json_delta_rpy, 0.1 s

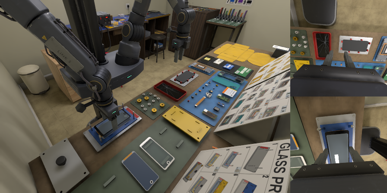R 375 -215 52, 0 0 -100, -100 -1 0, 69. L 349 301 172, 0 0 -100, 1 100 0, 35. Base. Camera 755 -377 533, -54 54 -65, 70 72 1

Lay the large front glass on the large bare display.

{"right": {"position": {"x": -0.2, "y": 0.8, "z": -3.8}, "grip": 0.59}}
